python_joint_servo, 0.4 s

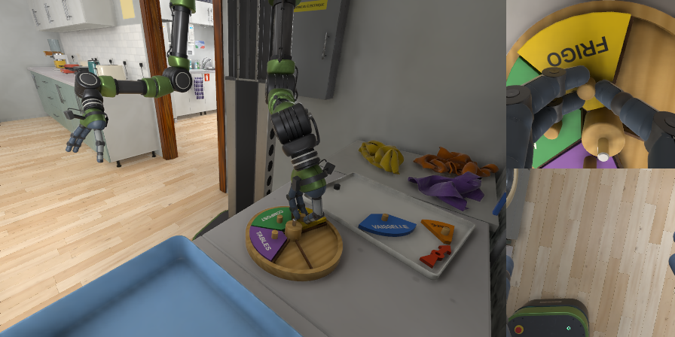R joints 15 4 92 44 -86 62, 571 -261 94, 45 -2 -89, 6 -100 5, 126, tips 0 -75 146, 12 74 147, -12 74 147. L joints 28 7 85 -26 -66 -145, 460 479 52, -15 -1 -99, 49 87 -8, 5, tips 0 11 145, 12 -10 146, -12 -11 146. Torso joints 782. Base. Camera 949 590 417, -79 -42 -44, -49 87 3
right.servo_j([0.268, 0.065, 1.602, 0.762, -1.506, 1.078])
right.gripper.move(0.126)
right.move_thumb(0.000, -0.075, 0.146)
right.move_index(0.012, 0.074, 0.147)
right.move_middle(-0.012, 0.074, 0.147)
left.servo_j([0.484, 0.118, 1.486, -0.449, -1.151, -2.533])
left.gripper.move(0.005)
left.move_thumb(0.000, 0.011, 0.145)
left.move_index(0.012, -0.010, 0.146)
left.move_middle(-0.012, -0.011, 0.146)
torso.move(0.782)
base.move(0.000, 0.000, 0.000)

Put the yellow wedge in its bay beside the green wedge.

left.servo_j([0.489, 0.116, 1.477, -0.438, -1.127, -2.527])
left.gripper.move(0.000)
left.move_thumb(0.000, 0.007, 0.144)
left.move_index(0.012, -0.006, 0.145)
left.move_middle(-0.012, -0.008, 0.145)
